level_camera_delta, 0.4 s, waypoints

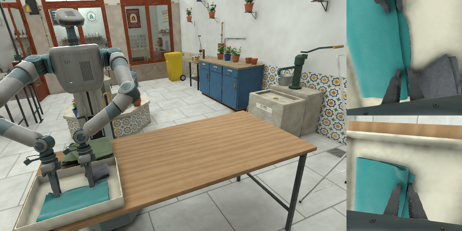R -624 703 774, 10 96 -25, -33 27 90, 18. L -473 703 832, 9 96 -25, -33 26 91, 17. Base. Camera 728, -3 39 92, 100 7 0

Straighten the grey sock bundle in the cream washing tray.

R497502505493500498493 L499501505493500497496 B500500500
